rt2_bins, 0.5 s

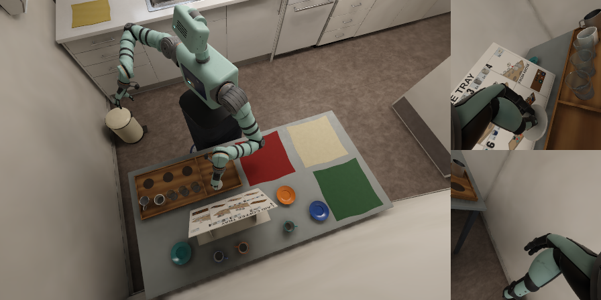R 399 -293 1061, 0 1 -100, 100 0 0, 72, tips 13 -3 105, 18 81 105, 3 82 106. L 307 420 993, -1 0 -100, -80 -60 1, 5, tips 13 -28 104, 17 -43 106, 3 -49 105. Base. Camera 431 667 2066, -25 -31 -92, -75 66 -2

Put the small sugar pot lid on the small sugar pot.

0 129 128 128 128 128 128 27 128 128 128 128 128 128 128 128 128 204 85 128 128 129 132 255 128 128 128 128 128 128 128 128 128 128 128 128
